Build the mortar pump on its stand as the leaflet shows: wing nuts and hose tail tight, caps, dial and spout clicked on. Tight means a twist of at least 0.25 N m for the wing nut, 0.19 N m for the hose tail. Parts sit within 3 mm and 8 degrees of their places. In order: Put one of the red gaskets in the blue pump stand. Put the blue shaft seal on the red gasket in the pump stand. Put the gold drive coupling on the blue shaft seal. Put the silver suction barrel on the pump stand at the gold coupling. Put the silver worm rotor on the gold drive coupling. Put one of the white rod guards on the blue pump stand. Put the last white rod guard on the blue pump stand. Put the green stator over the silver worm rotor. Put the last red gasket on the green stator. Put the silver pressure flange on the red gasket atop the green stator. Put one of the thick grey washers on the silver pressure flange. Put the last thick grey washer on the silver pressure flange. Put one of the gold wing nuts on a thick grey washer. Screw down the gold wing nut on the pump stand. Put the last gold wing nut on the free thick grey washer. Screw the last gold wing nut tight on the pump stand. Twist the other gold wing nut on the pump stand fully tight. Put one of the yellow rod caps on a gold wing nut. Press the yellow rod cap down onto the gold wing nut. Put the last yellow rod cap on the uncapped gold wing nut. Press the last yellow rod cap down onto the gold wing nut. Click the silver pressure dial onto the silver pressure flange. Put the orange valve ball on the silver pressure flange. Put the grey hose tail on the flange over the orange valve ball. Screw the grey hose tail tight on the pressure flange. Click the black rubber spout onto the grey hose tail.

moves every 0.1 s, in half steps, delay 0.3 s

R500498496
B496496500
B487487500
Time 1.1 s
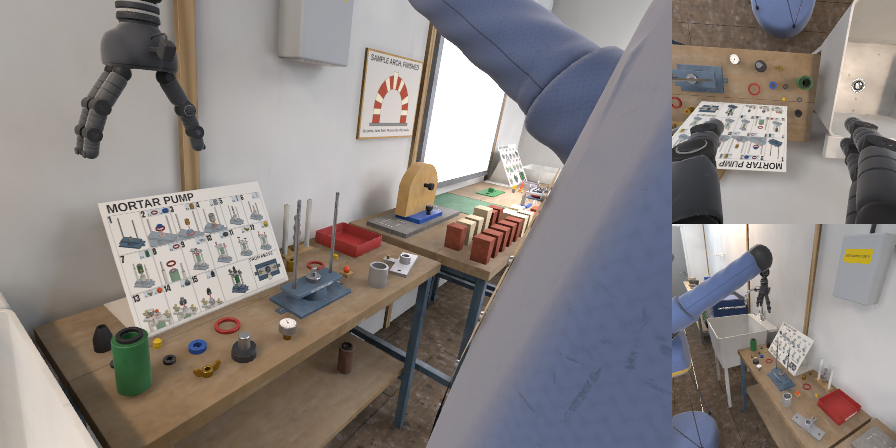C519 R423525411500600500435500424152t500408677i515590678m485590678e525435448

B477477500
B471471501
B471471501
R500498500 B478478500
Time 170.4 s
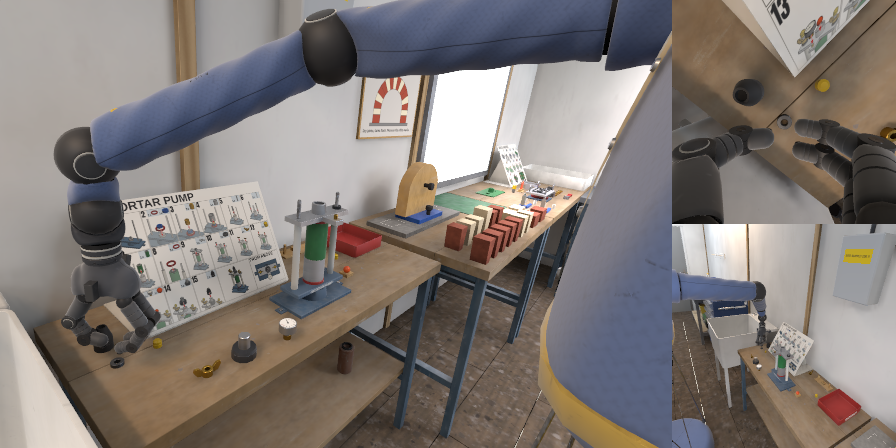C519 R406621400501600499600499501022t500477658i515521660m485521660e496481428

R501498498
hold
hold
hold
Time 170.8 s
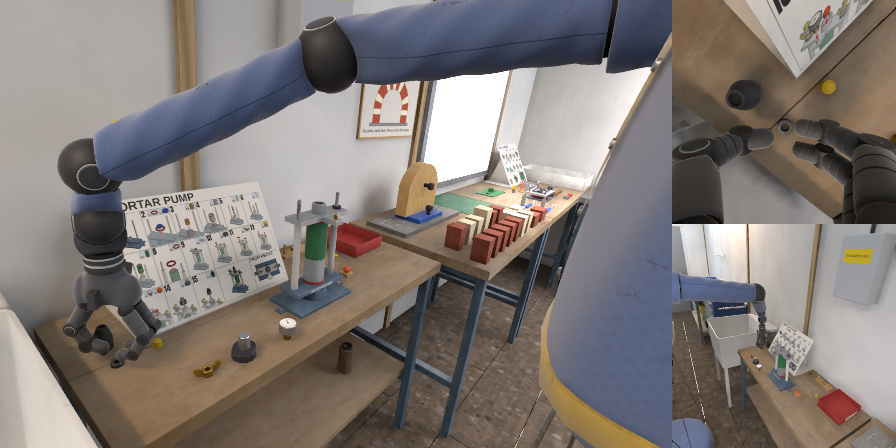C519 R406624400500600500600500501022t500477658i515521660m485521660e496483428

R502498501
hold
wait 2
R499500497
R499506497
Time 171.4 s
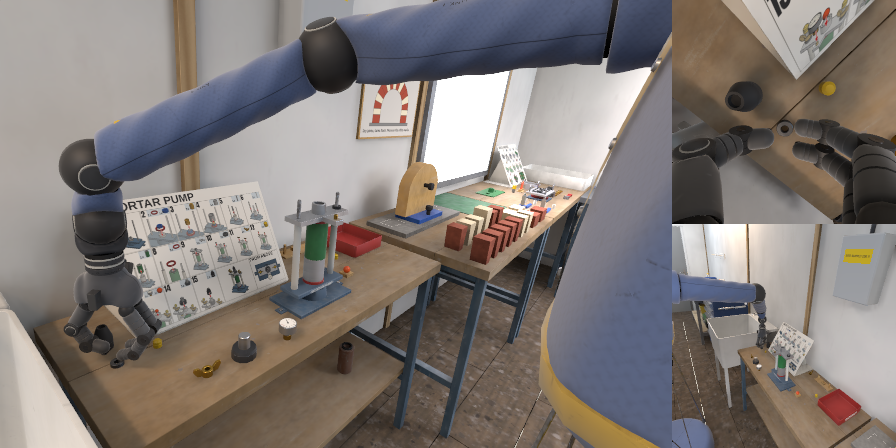C519 R406624400500600500600500501022t500477658i515521660m485521660e496483428

R499510497
R499510497
R502508497
R502508497
R501508498
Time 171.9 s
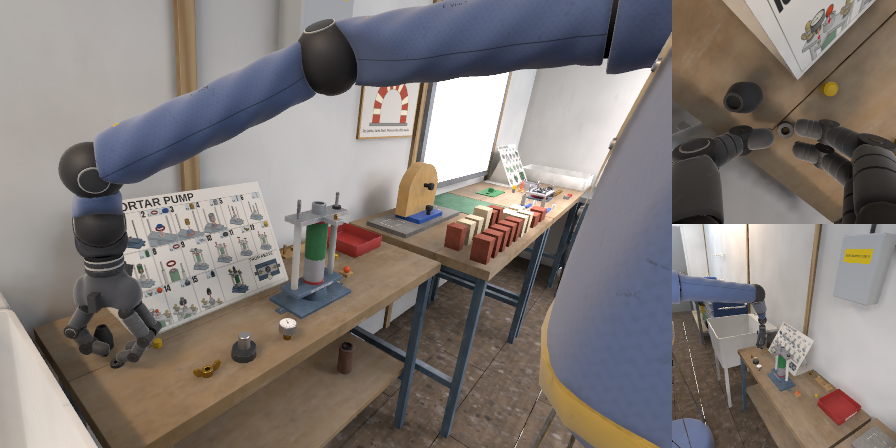C519 R406625400500600500600500501022t500477658i515521660m485521660e496484427

R501510498
R501510498
R499508497
R501508498
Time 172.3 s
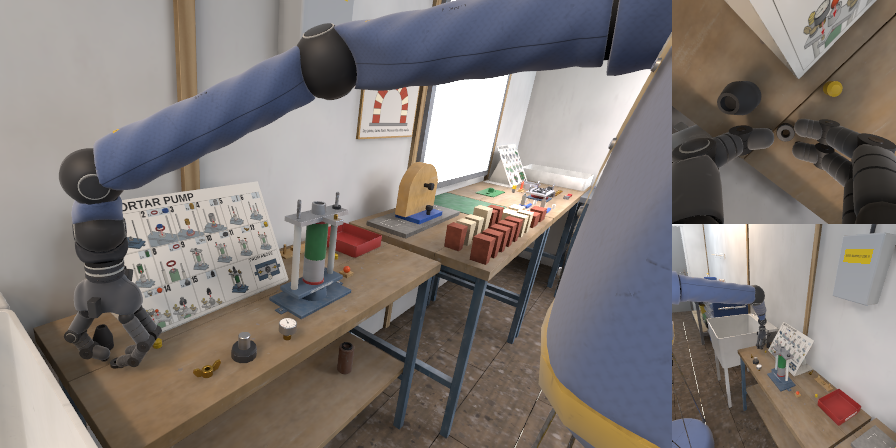C519 R406628400500600500600500501022t500477658i515521660m485521660e496486426

R501508498
R501498498
Ri500500501
hold
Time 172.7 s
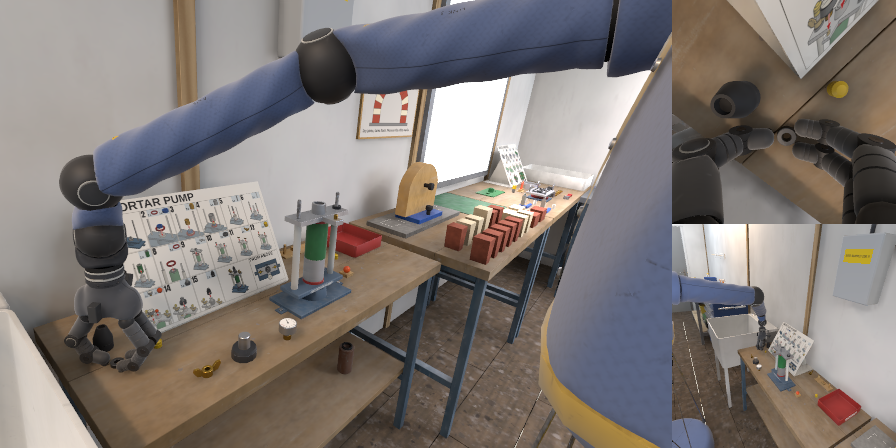C519 R405630400500600500600500501022t500477658i515521660m485521660e496488425

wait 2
Rt500500501
Rt500502501i500499501m500499501
Rt500505500i500495500m500496500
Rm500495500
Rt500504500i500495500m500495500
R503498499t500503500i500495500m500495500
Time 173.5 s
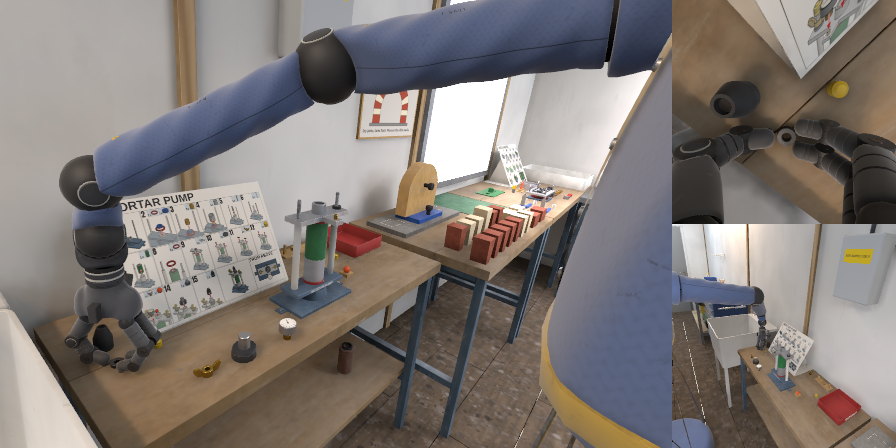C519 R405630400500600500600500501021t500478659i515521660m485521660e496488425

Rt500498500i500500501m500499500
Rt500500499i500500499m500499499
Rt500502498i500499498m500498498
Rt500503498i500499499
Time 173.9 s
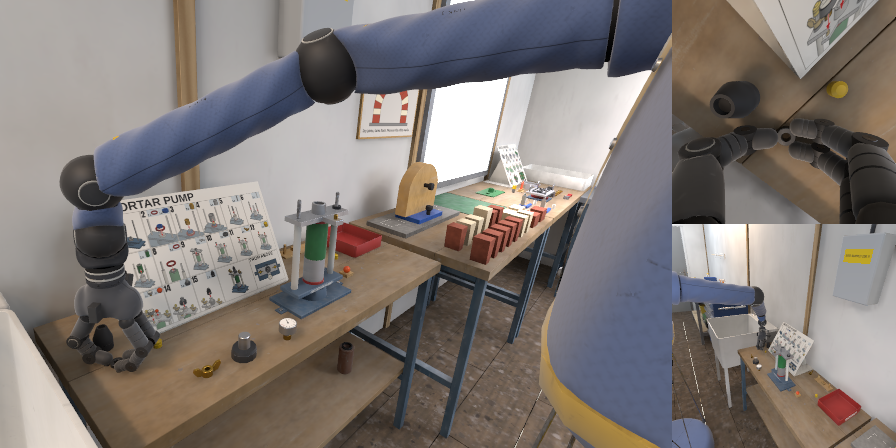C519 R406630400500600500600500501012t500481659i515516660m485517661e496488425

Rt500504499i500498500m500497499
R501490498t500503499
R501482498
R503464502i500497499m500496499
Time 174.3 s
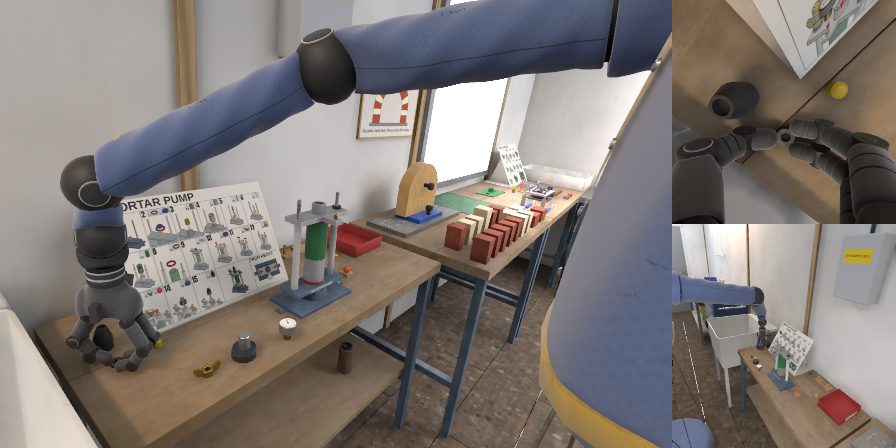C519 R406630400500600500600500501012t500481658i515516659m485516660e496488426

R510444506t500503499
R531428522500502500500
R556424543500504500500
R572420559500506500500
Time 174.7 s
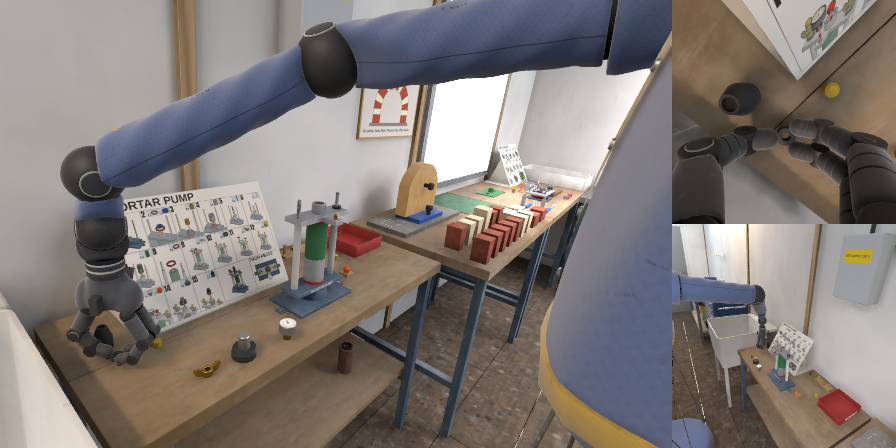C519 R406625401500600500600500501011t500482658i515515660m485516660e497485427

R581420564500508500500
R579424563499508497500
R581422564499508497500
R579424563499508497500e572440571
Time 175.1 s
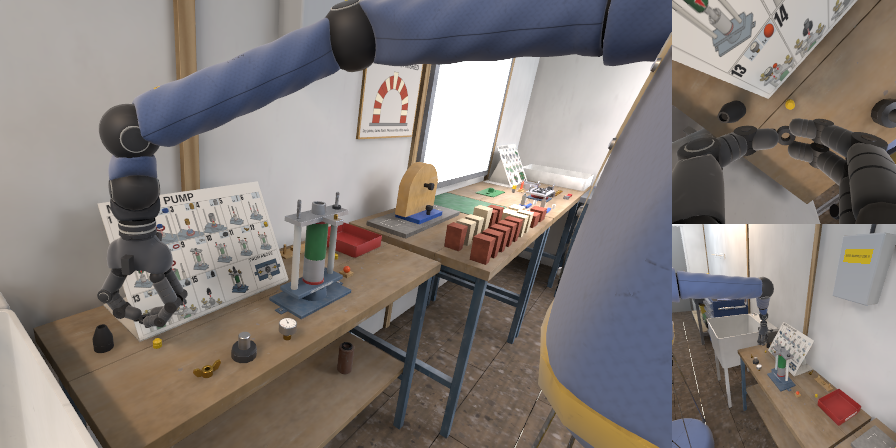C519 R418609411499600501600501498011t500482658i515515660m485516661e506472444

R581422564499506497500
R581422564499506497500
R581424564499508497500
R579424563499508497500
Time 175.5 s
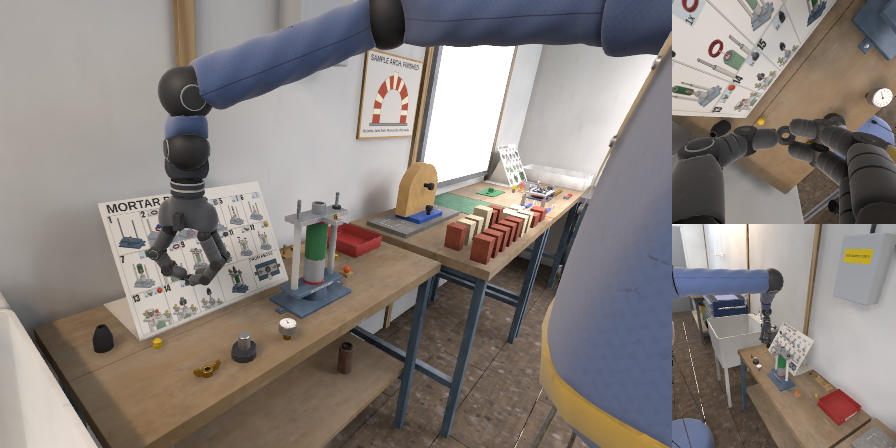C519 R436592425498600501600502492011t500482658i515515660m485516661e523459463

R582422567499508497500
R581424564499506497500e589448541
R581422564499506497500
R579422563500508496500
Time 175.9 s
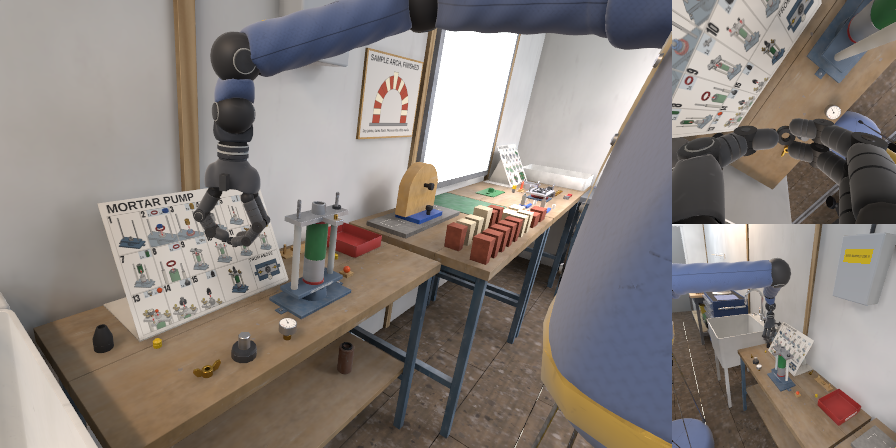C519 R453576439498600500599502487011t500482658i515515660m485516661e543447476

R581422564500508496500
R577434562501506498500
R572448559501506498500e587474522
R551480540499506497500e552492514
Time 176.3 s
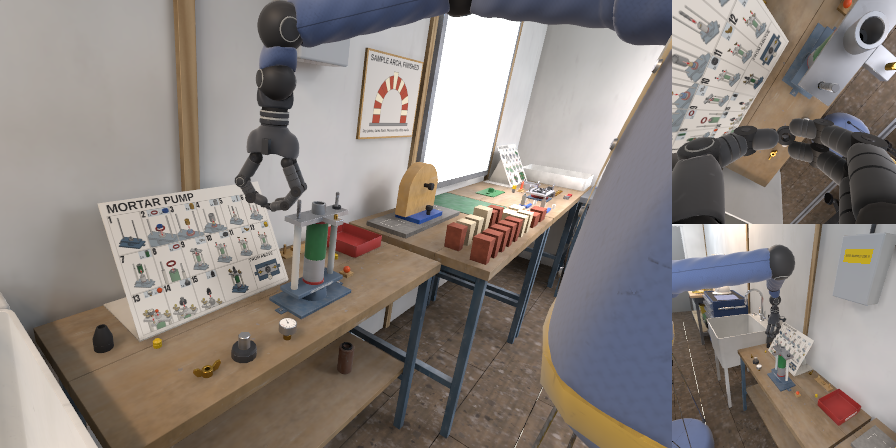C519 R471559453499600500598501481011t500482658i515515660m485516661e564436485

R522516515t500502499m500496497e512514507
R503532499e494520503
R498524496
R499508497
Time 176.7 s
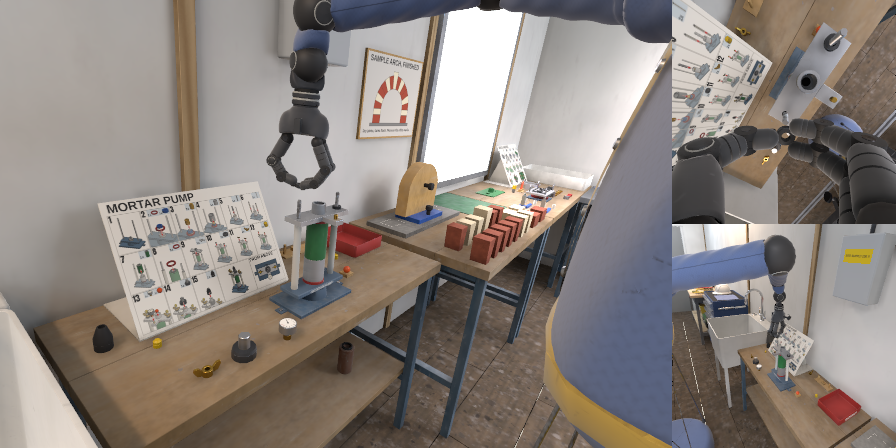C519 R484552464499600500597501477011t500482658i515515660m485516661e582430490

hold
hold
hold
hold
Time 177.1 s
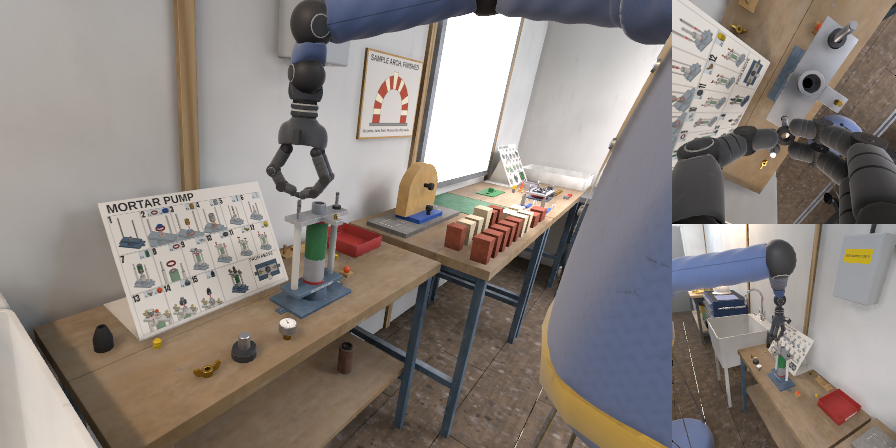C519 R484557464500600500597500477011t500482658i515515660m485516660e581433491

hold
hold
R498496495
hold
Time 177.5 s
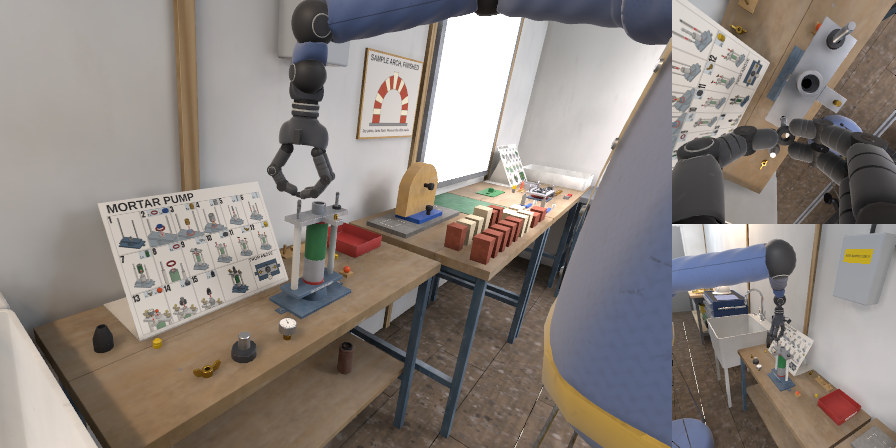C519 R484557464500600500597500477011t500482658i515515660m485516660e581433491

hold
R500504500500500496500
R501508503501500494500
R500506500500500496500
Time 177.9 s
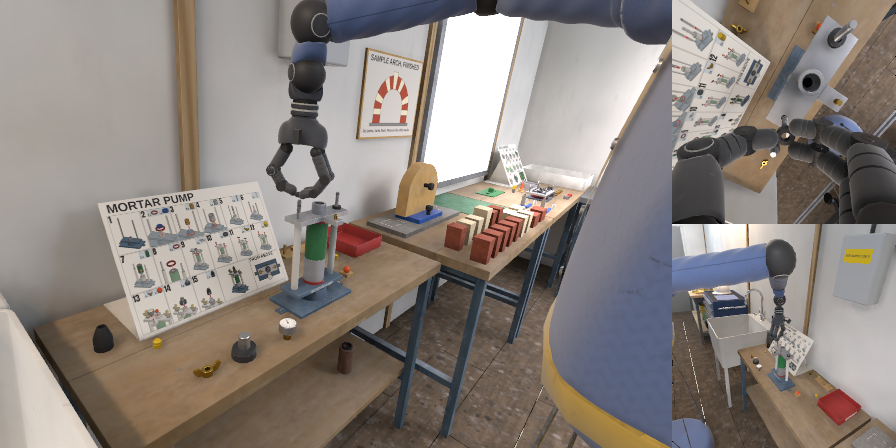C519 R483557464500600500597500477011t500482658i515515660m485516660e581433491

hold
hold
hold
hold
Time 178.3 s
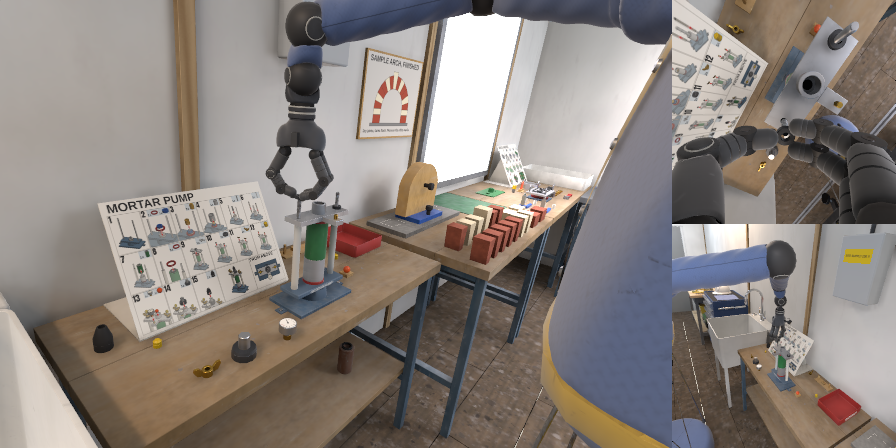C519 R483558464503600500597497477011t500482658i515515660m485516660e579434490

R499498497
R499498497501500498500
R499498497502500497500
R499500497
R499504497501500498500
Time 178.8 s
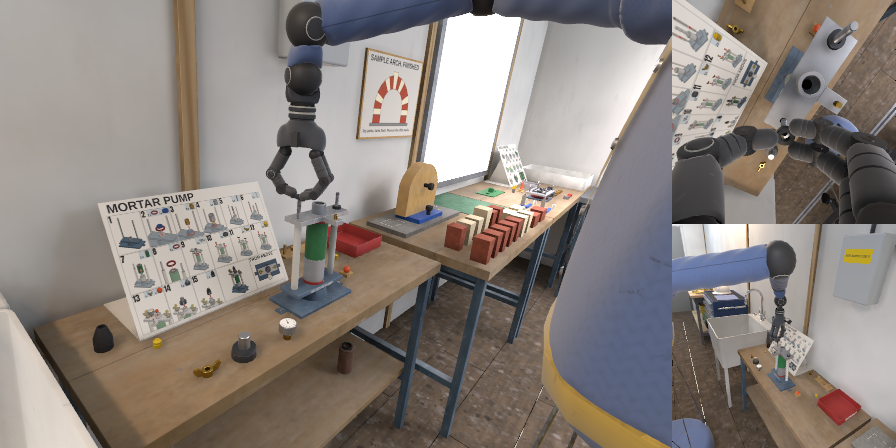C519 R484558464503600500597497477011t500482658i515515660m485516660e579434490

R499506497
R499508497
R501506498
hold
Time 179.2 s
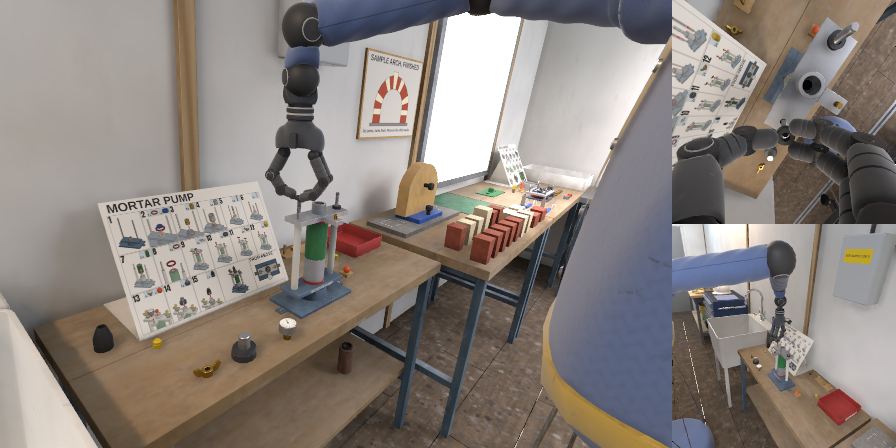C519 R483559464505600501597496477011t500482658i515515660m485516660e577434489

hold
R500496496
hold
hold
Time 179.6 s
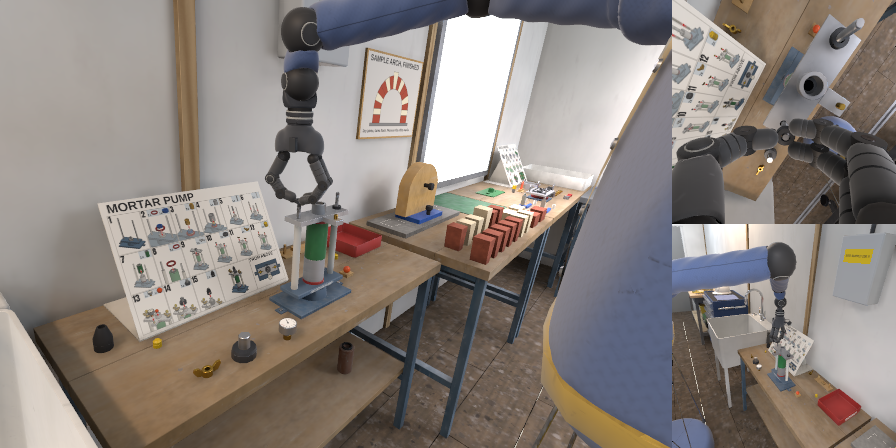C519 R483561464505600501597496477011t500482658i515515660m485516660e576435489

hold
R502496497
hold
Rt500502500i500497498
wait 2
R499516497
R501532498
R501536498
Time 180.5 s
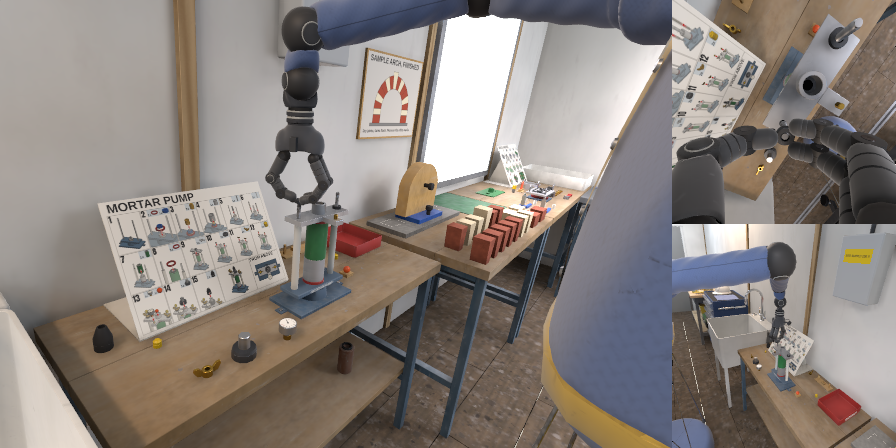C519 R484561464505600501597496477011t500481659i515515660m485516660e576435489

R499530497500500500500
R500520496
R500510496
R500502496
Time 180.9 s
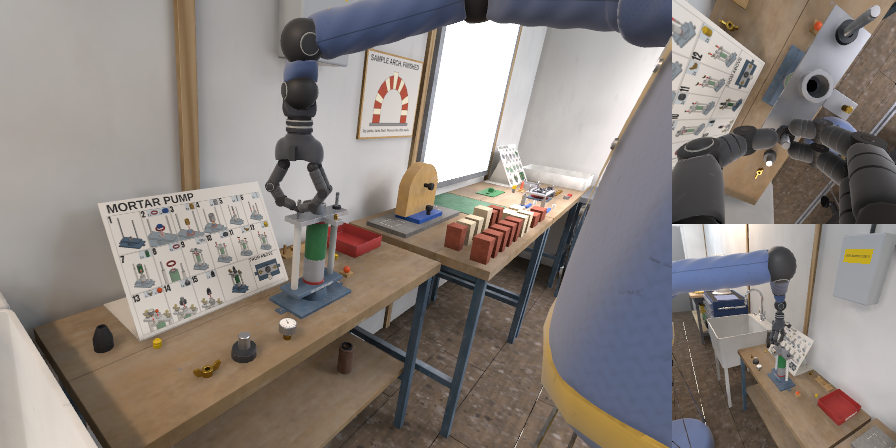C519 R484565464505600501597495477011t500481659i515515660m485516660e575438490

hold
hold
Rt500501499i500499499m500498499
Rt500500499i500499500m500499500
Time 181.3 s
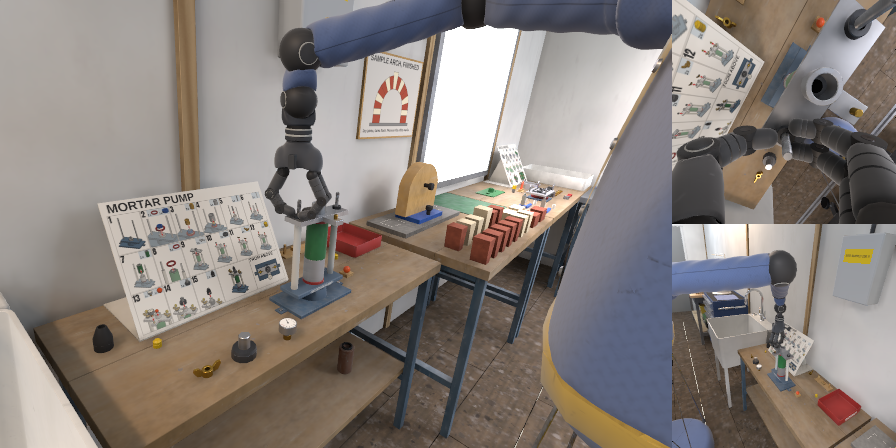C519 R484570464505600501597495477011t500481659i515515659m485516660e574440490

Rt500498500i500502500m500502500
Rt500497500i500503500m500503500
Rt500496500i500505500m500505500
Rt500498500i500505500
hold
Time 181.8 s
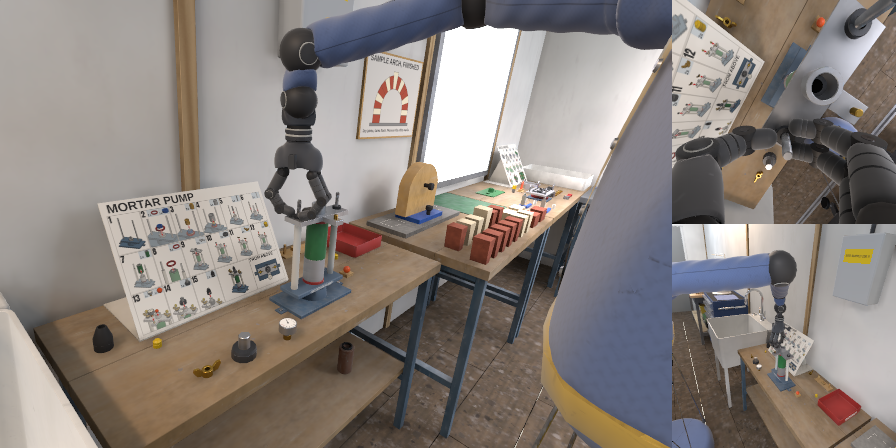C519 R484570464505600501597495477013t500480659i515515660m485516660e574440490

hold
hold
hold
R502484497
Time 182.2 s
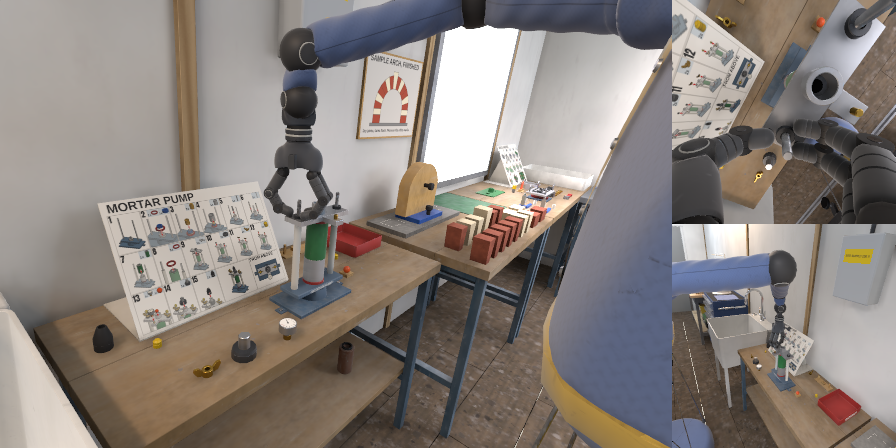C519 R484570464505600501597495477021t500477659i515520660m485521660e574440490

R502468497
R499450497e508472498
R501444498e509466496
R501452498
R499468497
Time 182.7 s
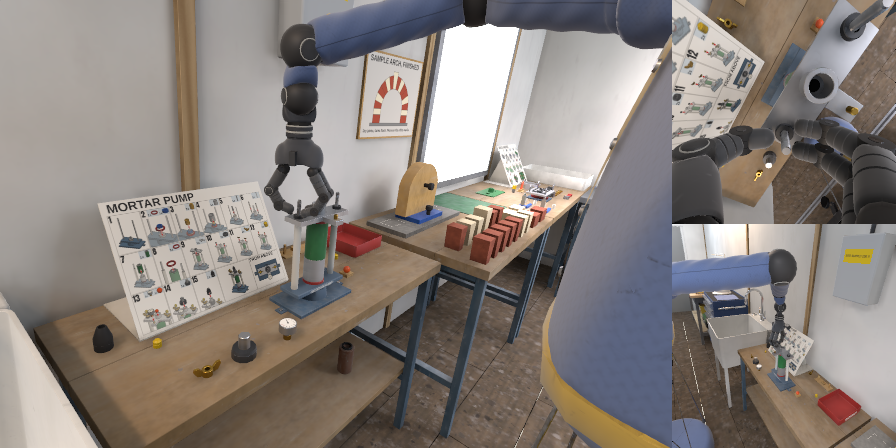C519 R484567464505600501597496477021t500477659i515521660m485521660e575439490

R499482497
hold
hold
hold
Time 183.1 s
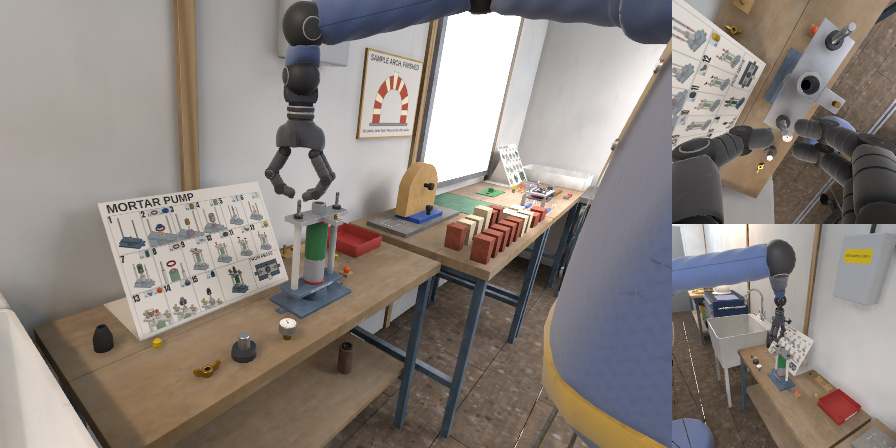C519 R484558464505600501597496477021t500477659i515521660m485521660e577433489

Rt500498503i500503503m500503503
Rt500487511i500517513m500517513
Rt500459520i500542520m500542520
Rt500445516i500556515m500556515
Rt500452505i500548504m500548503
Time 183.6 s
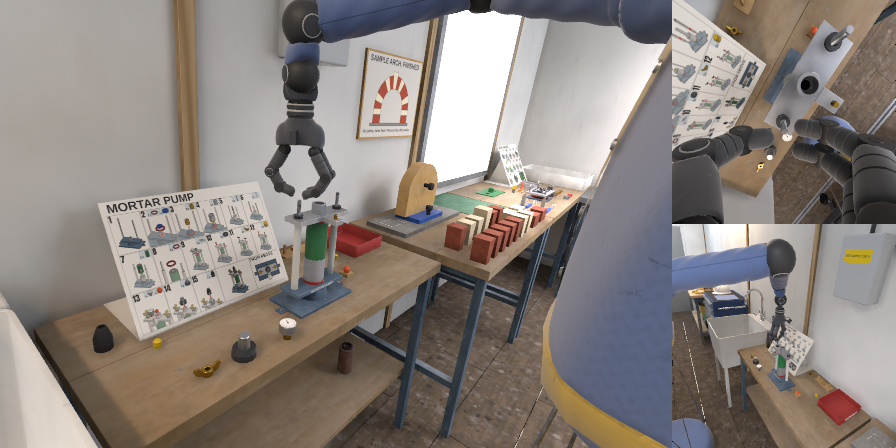C519 R484557464505600501597495477022t500477659i515521660m485521661e577432489

Ri500527498
Rt500486496i500512497m500512497
Rt500493498
hold
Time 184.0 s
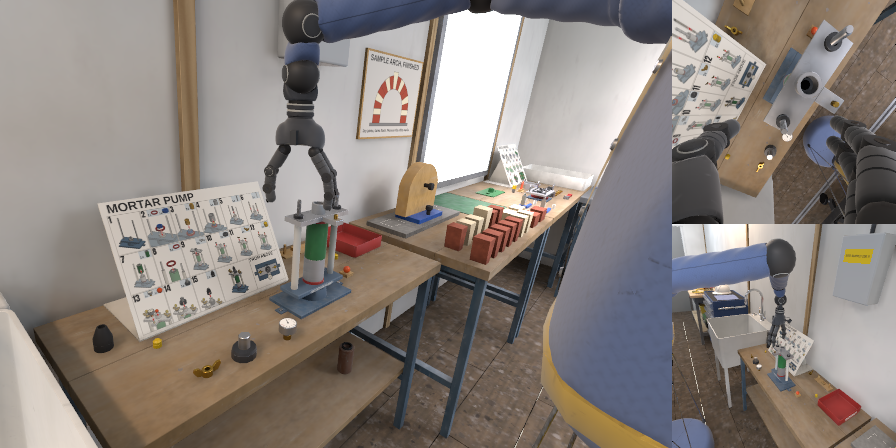C519 R484557464505600501597495477134t500422680i515578681m485578681e577432489

Rt500499500i500501500
R506488501499504502500t500513500i500491500m500491500
R516472509501510503500i500487500m500487500
R533454523500520504500t500511500i500489500m500488500e552470506
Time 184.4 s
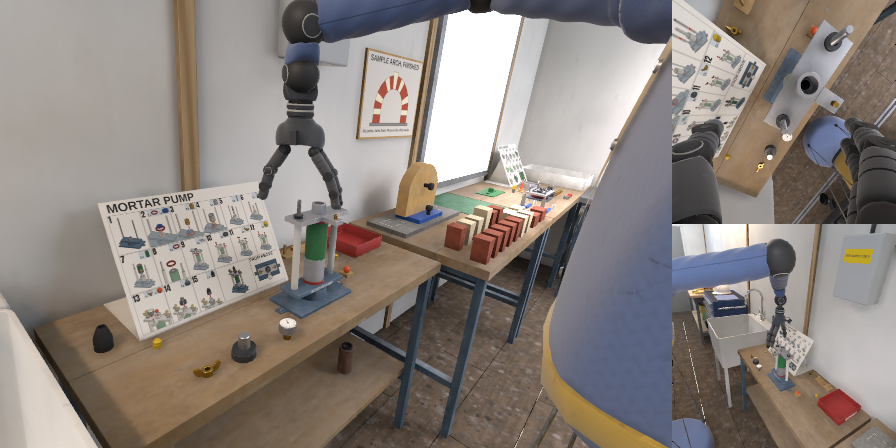C519 R484557464505600501597495477152t500408676i515590678m485590678e577432489

R550440542499534506500t500507500i500489500m500489500e575454506
R559444566499544506500t500506500i500489500m500488500e596472513
R564468589498550503500t500506500i500489500m500488500e596504518
R563490605497552501500t500506500i500489500m500489500e587522517
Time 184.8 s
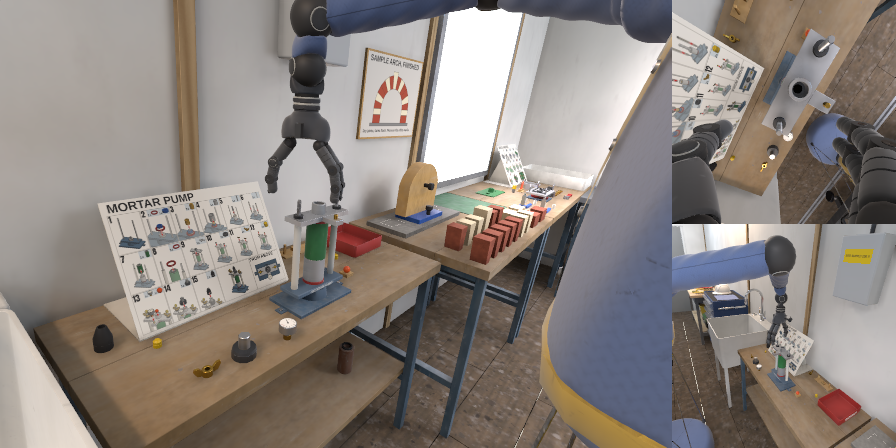C519 R487552467503600500595497469134t500421677i515578678m485578678e584429490

R558502609496552500500t500507500i500489500m500488500e573526514
R552512610496554500500t500508500i500489500m500488500e560530511
R545524611498558499500t500508500i500489500m500488500e544536511
R528542604497560498500t500509500i500488500m500488500e519544511
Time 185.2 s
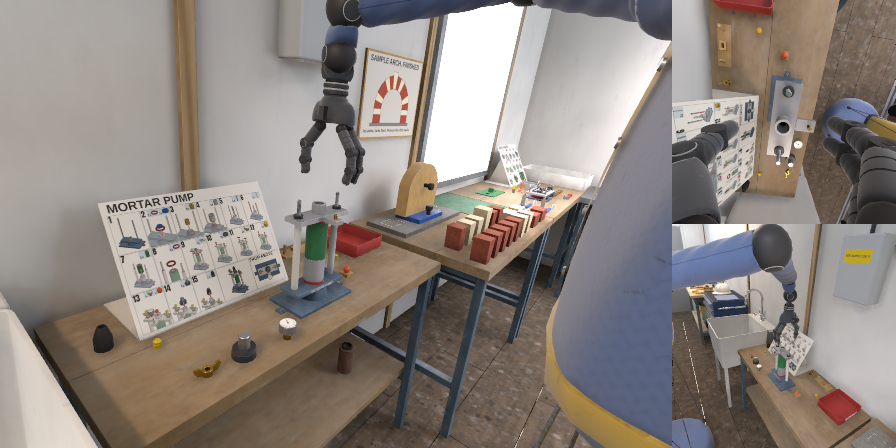C519 R501545486499600498578500437113t500429677i515564678m485563678e605427493

R503558592497558498500t500509500i500488500m500488500e485548510
R477576572497554498500t500509500i500488500m500488500e458556509
R456584553498548499500t500509500i500488500m500488500e437556506
R447588537498542499500t500510500i500488500m500488500
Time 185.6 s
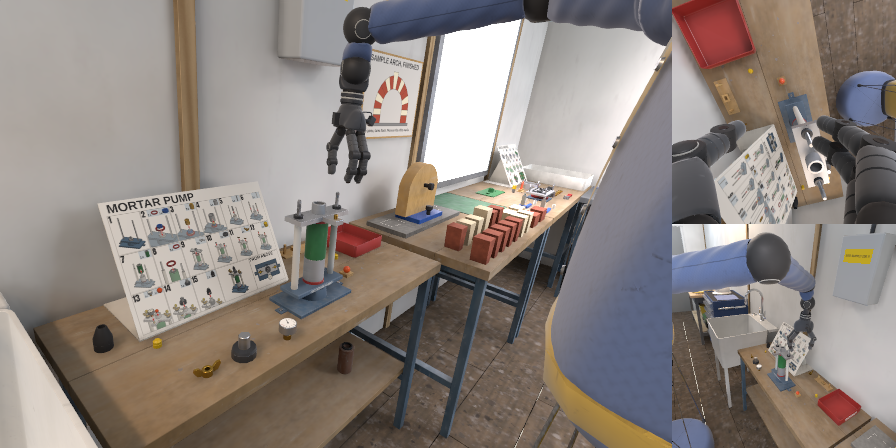C519 R510550510498600494545496411088t500439677i515550678m485549678e614434495

R439588527498538499500t500511500i500488500m500488500
R438590524498538499500t500512500i500487500m500489500
R436588523497538501500t500512500i500494500m500495500
R436586519497536501500t500513500i500494500m500496500
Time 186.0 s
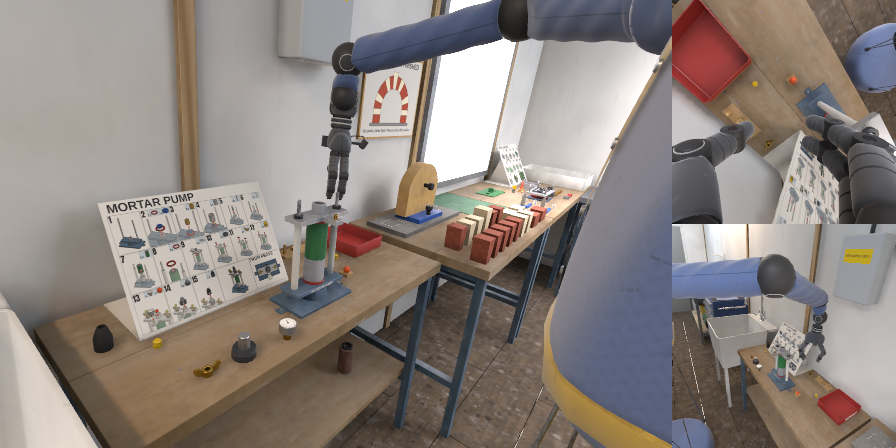C519 R503569524497600491509491401062t500451677i515536678m485534678e602445497

R435582514500532500500t500513500
R438574508500528500500t500502499i500497499m500497499
R444560501500522500500t500504498i500495499m500495499
R448548494500518500500t500502500i500499500m500499500
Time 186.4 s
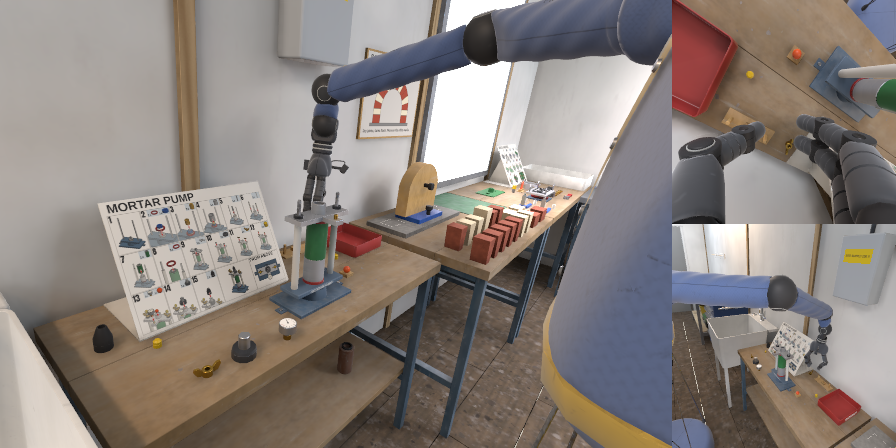C519 R490588530496599488480488403036t500466677i515525678m485524678e585461495

R447544488501516498500t500506499i500498499m500498499
R447542484503514499500t500507499i500497499m500498499
R445540480502512501500t500502500i500502500m500502500
R450534483502510501500i500503501m500503501
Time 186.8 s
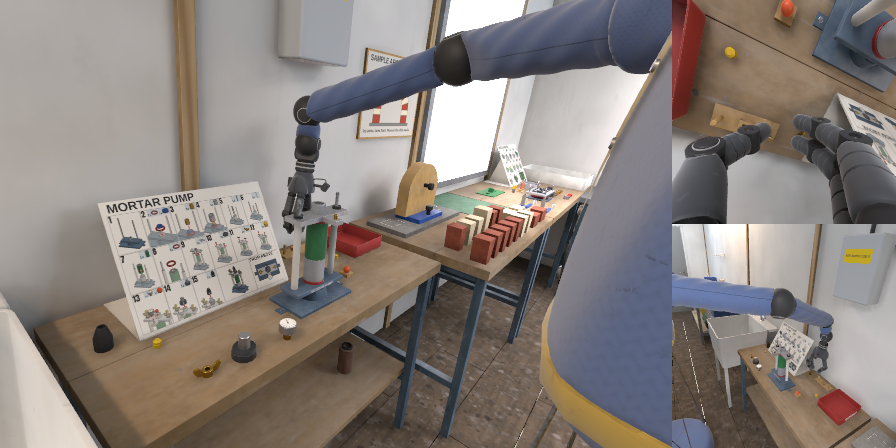C519 R478603532495599487462486408025t500473676i515520678m485520678e569473490

R457528482
R467520486502502501500
R476516486500502500500
R483510490
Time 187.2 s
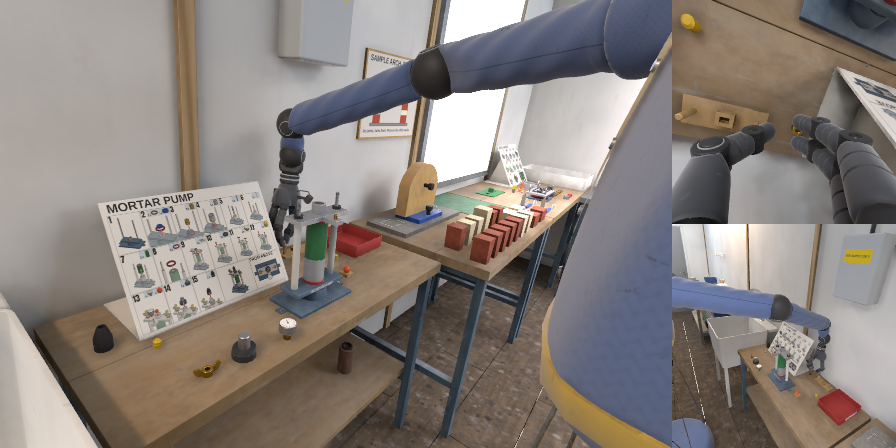C519 R466612529495599488454487412022t500477676i515521678m485521677e556482483

R491502495
hold
hold
hold
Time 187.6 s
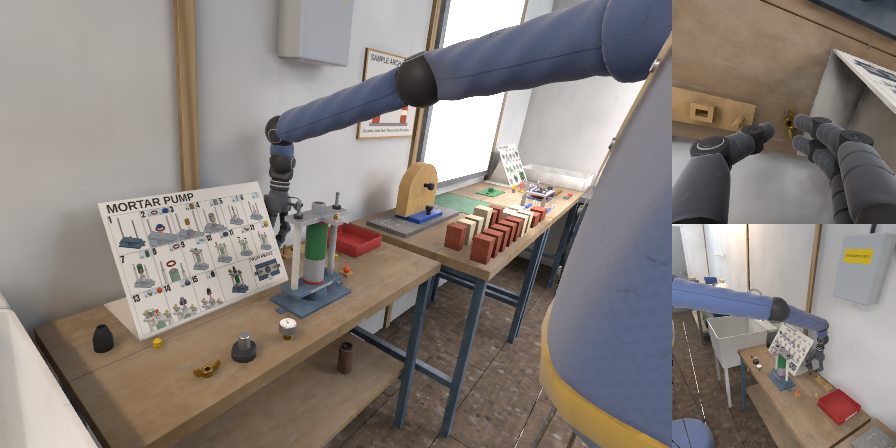C519 R460616528495599488452487413023t500476676i515522678m485522678e548486478

hold
R499508490503498499500
R495520484503496499500
R496526484
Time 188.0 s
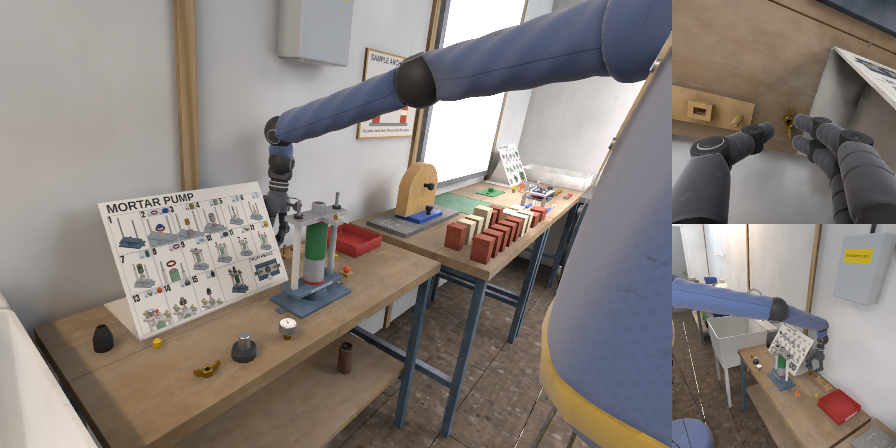C519 R460616528494599488453487413023t500476676i515522678m485522678e548487478

R499526490
R501520494
R501512494
hold
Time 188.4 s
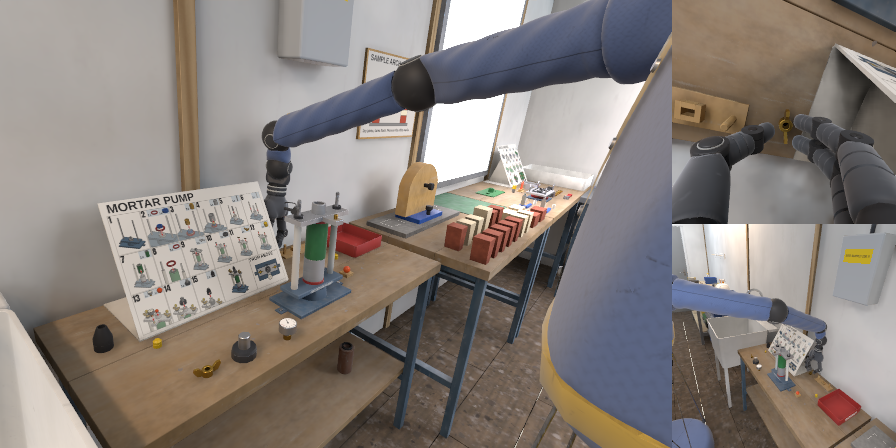C519 R459621526495599489454488412023t500476676i515522678m485522678e546489477

hold
R502498497
R502498497
Rt500503500i500496500m500496500
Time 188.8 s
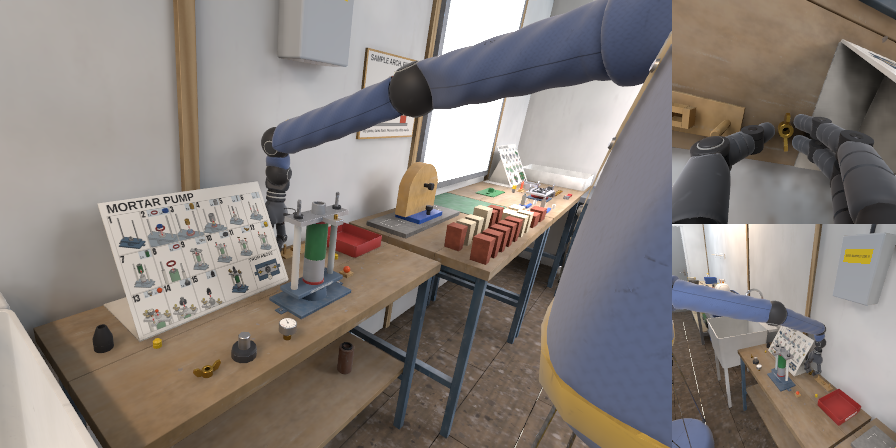C519 R459624525495599489454488412023t500476676i515522678m485522678e545492476

Rt500504500i500495500
Ri500495500m500495500
Rt500504500i500495500m500495500
Rt500504500i500495500m500495500
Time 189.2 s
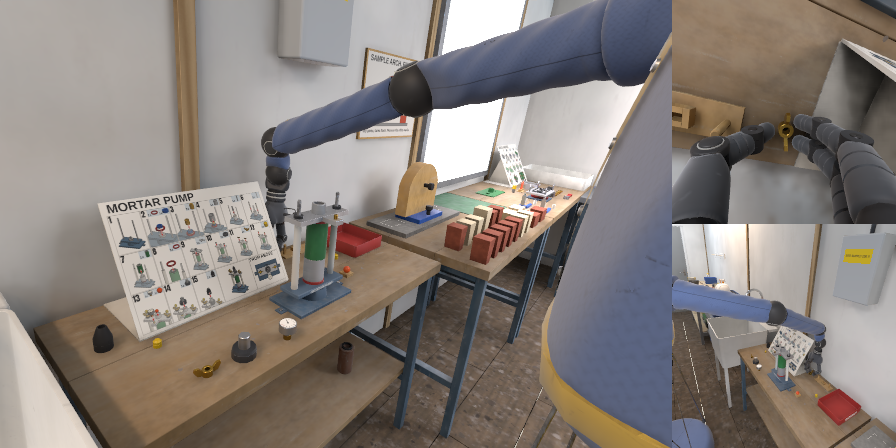C519 R459624525495599489454488412022t500477676i515521678m485522678e545492475

Rt500504500i500495500m500495500
Rt500501499i500498499m500498499
Rt500506497i500495497m500495497
Rt500512495i500491496m500491496
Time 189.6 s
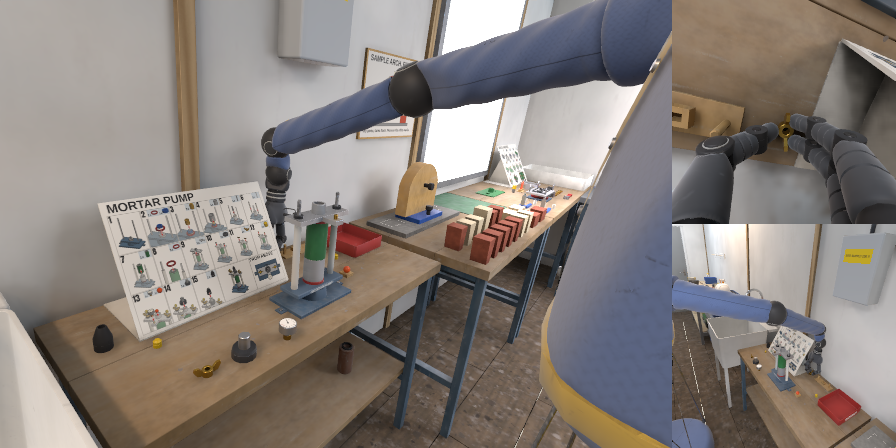C519 R459624525495599489454488412012t500482676i515515678m485516678e545492475

Rt500514494i500490496m500490496
Rt500513495
Rt500508497i500494498m500494498
hold
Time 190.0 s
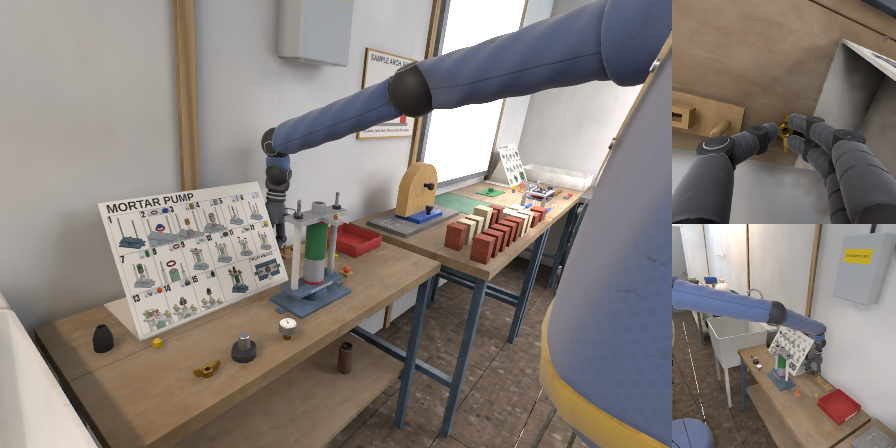C519 R459624525495599489454488412009t500483676i515514677m485515677e545492475

hold
R505494496
hold
R502496497
hold
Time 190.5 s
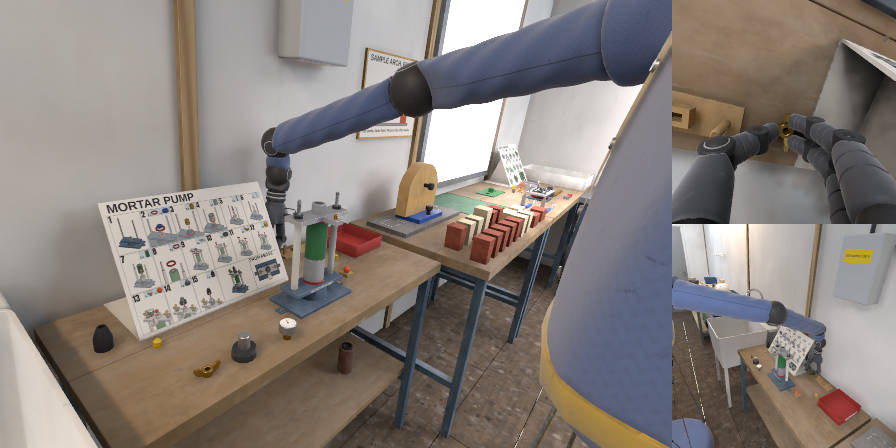C519 R459624525495599489454488412009t500483676i515514678m485515678e545492476

hold
R506480497
R513464501
R531446506500498500500t500509497m500493498
